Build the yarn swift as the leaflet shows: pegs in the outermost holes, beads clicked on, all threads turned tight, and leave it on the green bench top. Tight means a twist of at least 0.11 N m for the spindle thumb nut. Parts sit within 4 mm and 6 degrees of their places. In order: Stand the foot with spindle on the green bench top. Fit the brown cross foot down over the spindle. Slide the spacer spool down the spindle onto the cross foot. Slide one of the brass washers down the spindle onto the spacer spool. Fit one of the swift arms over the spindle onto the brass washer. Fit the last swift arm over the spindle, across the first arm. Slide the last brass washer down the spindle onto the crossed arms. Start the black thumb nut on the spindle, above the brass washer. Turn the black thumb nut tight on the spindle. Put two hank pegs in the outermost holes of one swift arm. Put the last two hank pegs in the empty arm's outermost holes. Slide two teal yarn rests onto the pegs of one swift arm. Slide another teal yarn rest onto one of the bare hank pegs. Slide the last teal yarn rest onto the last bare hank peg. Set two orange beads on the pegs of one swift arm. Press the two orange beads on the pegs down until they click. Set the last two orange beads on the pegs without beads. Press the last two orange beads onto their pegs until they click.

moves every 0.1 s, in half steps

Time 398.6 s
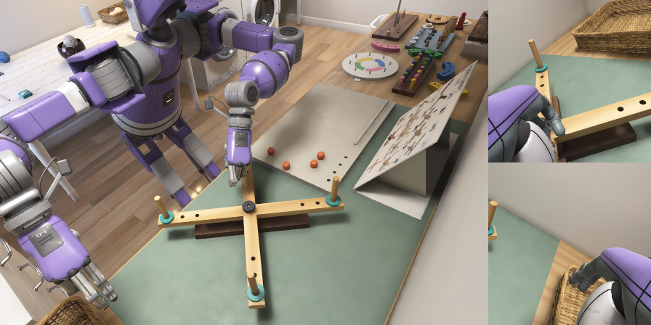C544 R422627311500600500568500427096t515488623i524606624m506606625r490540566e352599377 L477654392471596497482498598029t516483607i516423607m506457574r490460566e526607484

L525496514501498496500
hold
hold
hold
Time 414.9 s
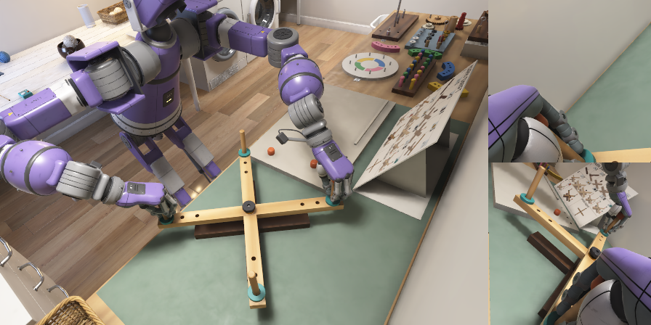C544 R433659368513599501597487522008t515536624i524558625m507560626r490541561e338606390 L543660375508599490447513584008t516465625i524444625m506440625r490459561e521606475

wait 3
Rt500502499i500499500m500498499 Lt500498500i500501500m500501500
Rt500499500i500499500m500499500 Lt501500500i500501500m500501500
Ri500501500m500501500 Lt500501500i500499500m500499500
Rt500498500i500502500m500502500 Lt500502500i500498500m500498500
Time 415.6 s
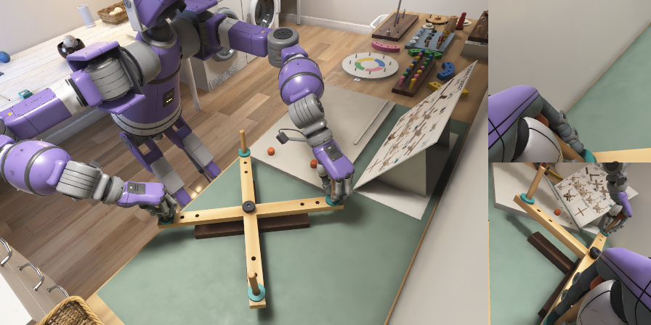C544 R433659368513599501597488522010t515535625i524558626m507561627r490541561e338606390 L543659375508599490447513584010t516466625i524443625m506439626r490459561e521605475

Rt500498500i500503500m500503500 Lt500502500i500497500m500497500
Rt500497500i500503500m500503500 Lt500503500i500497500m500497500
Rt500492500i500508500m500507499r500499502 Lt499508500i500491500m500492500r500501502
Rt500487500i500513500m500511499r500499504 Lt499512500i500486500m500488500r500501503
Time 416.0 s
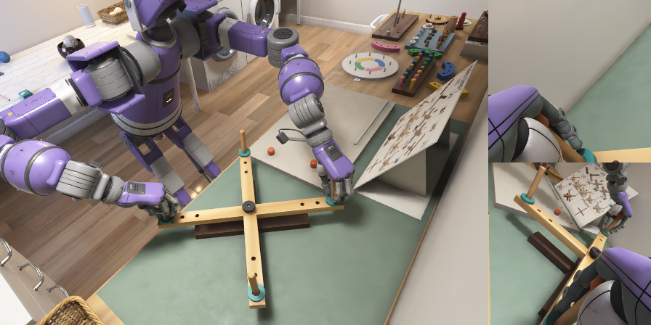C544 R433659368512599501597488522021t515530625i524564626m507566626r490541562e338606390 L543659375508599490447513584021t516471625i524436625m506433626r490459562e521605475

Ri500511500m500509499 Lm500491500r500501504
Rr500500503 Lr500500503
Lr500500502
hold
Rm499500500r500500501 Lr500500501
hold
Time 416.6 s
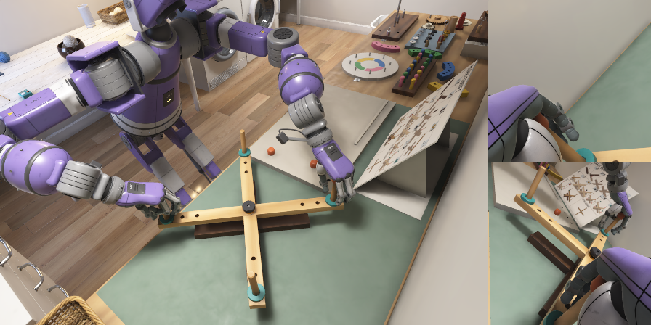C544 R433659368512599501597488522038t515520624i524573626m507574625r490540566e338606390 L543659375508599490447513584038t515480625i524427625m507427626r490460566e521605475

R500492500 L500496500
R500474500 L500476500i499500500
R500456500 L500456500
R498446500 L500446502
